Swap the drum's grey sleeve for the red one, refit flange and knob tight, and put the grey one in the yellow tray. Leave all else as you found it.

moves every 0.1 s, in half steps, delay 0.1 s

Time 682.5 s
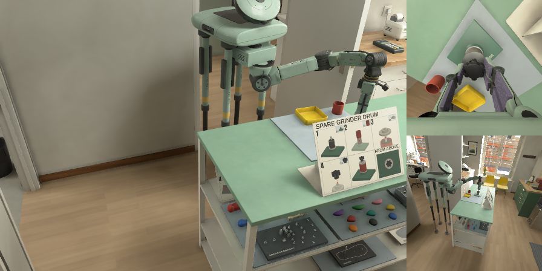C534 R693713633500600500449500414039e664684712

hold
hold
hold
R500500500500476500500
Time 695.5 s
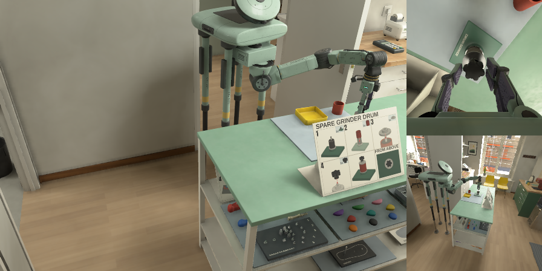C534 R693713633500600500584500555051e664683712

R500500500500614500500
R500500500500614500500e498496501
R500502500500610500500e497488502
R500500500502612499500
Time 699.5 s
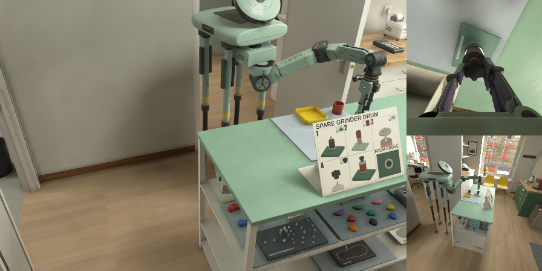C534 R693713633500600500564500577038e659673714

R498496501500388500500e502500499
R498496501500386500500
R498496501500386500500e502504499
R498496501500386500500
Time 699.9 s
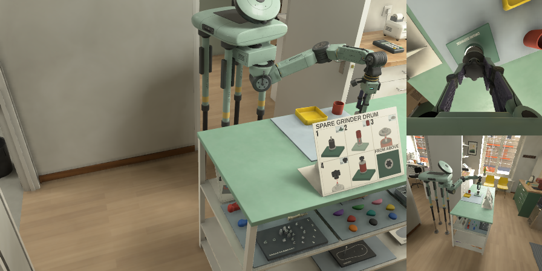C534 R693713633500600500479500598038e659673714

R498496501500386500500
R498496501500386500500e502502499
R500494500500386500500
R500494500498386501500
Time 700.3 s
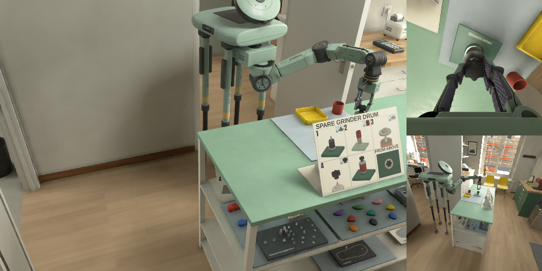C534 R693713633500600500421500561038e660673714

R499494498500386500500e487478500
R500494500500412500500
R500494500500454500500
hold
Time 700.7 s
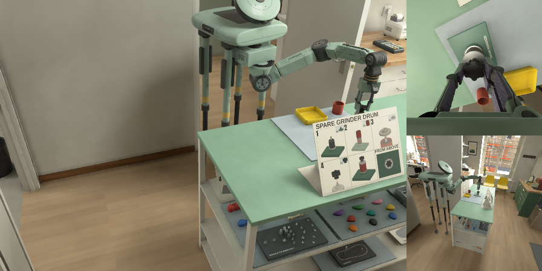C534 R693713633500600500400500495038e658670714

hold
R500494500500500500513
hold
hold
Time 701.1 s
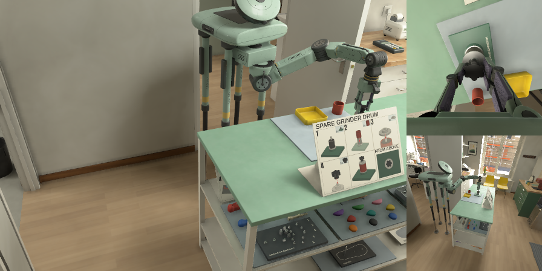C534 R693712633500600500400500494042e658670714

hold
R500502500500500500500
R500502500
R500502500500508500500
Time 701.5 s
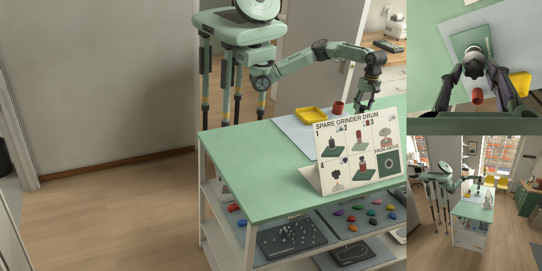C534 R693712633500600500400500494051e658670714

R500502500500546500500
R500500500500586500500e508516501
R500500500500606500500
R500500500500610500500e510520500
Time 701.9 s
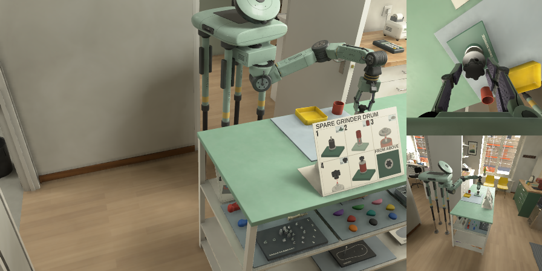C534 R693712633500600500406500534051e659673714

R500502500500612500500
R500500500500614500500e509518498
R500502500500612500500
R499500498500612500500e506518495
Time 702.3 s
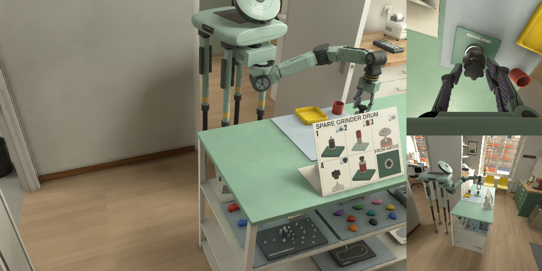C534 R693712633500600500468500595051e662677713

R500502500500614500500
R500500500500612500500e506514495
R500500500502610499500
R499500498502612499500
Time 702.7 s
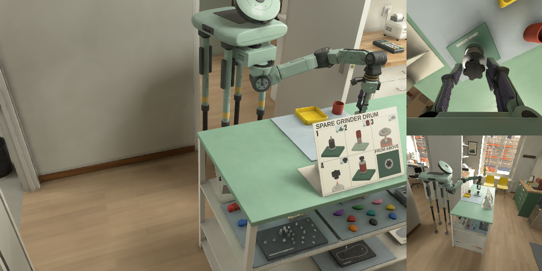C534 R693712633500600500546500589051e663681713

R499502498500614500500e505516496
R500502500500612500500
R501500502500612500500e502504499
R500500500500612500500e497490502
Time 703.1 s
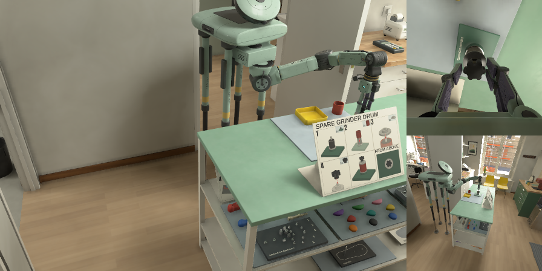C534 R693712633500600500593500537051e664684712

R500500500500614500500
R501500502500612500500e502504499
R500502500500612500500e502504499
R500500500500612500500e495490504
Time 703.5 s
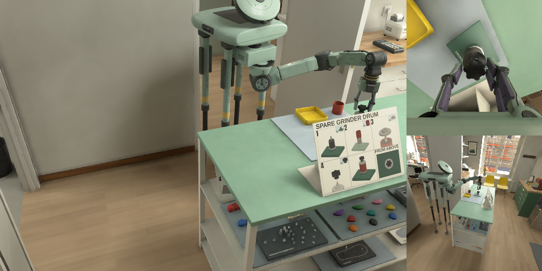C534 R693712633500600500586500449051e664684712

R500500500499612498500
R500500500499610498500e503504498
R500502500500612500500
R500500500502610499500e497490502
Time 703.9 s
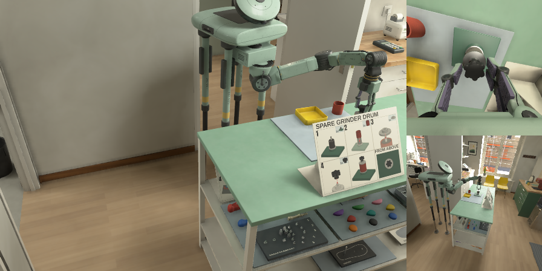C534 R693712633500600500533500406051e664684712

R500500500500612500500e495488504
R500498500500608500500
R500500500500570500500
R500502500500528500500
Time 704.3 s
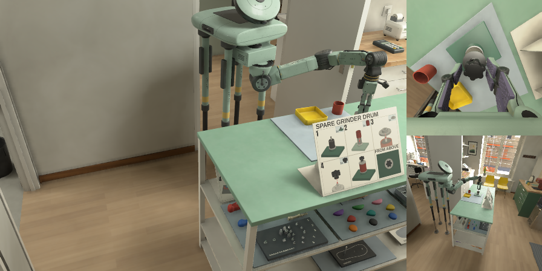C534 R693712633500600500459500409051e664684712

R500500500500504500500
R500500500500500500476
hold
hold
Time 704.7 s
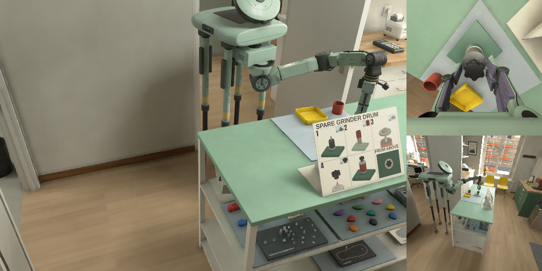C534 R693713633500600500455500411047e664684712

hold
hold
hold
hold
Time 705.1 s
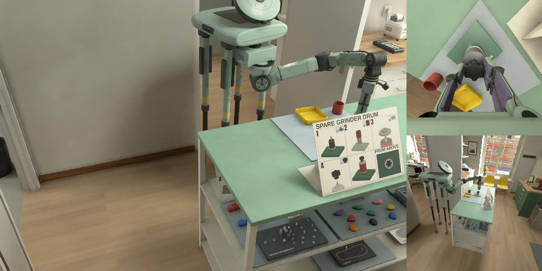C534 R693713633500600500455500411038e664684712

hold
R500500500500492500500e496492505
R500500500500456500500e495488506
R500500500500414500500
